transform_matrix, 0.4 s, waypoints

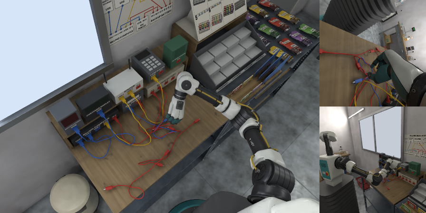R 418 -424 916, 31 14 -94, -40 92 0, 6, tips 15 31 124, 16 61 125, 6 44 74, -10 40 66, -22 39 60. Base. Camera 329 121 1967, 14 -49 -86, -94 -35 5
matrix: -0.863 -0.398 0.313 0.418 -0.373 0.917 0.138 -0.424 -0.342 0.003 -0.940 0.916; gripper: 0.006; thumb: 0.015 0.031 0.124; index: 0.016 0.061 0.125; middle: 0.006 0.044 0.074; ring: -0.010 0.040 0.066; little: -0.022 0.039 0.060
base: 0.000 0.000 0.000

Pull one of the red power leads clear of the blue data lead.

matrix: -0.864 -0.393 0.314 0.417 -0.370 0.920 0.132 -0.424 -0.340 -0.002 -0.940 0.912; gripper: 0.007; thumb: 0.015 0.032 0.124; index: 0.016 0.062 0.125; ring: -0.010 0.041 0.065; little: -0.021 0.039 0.060
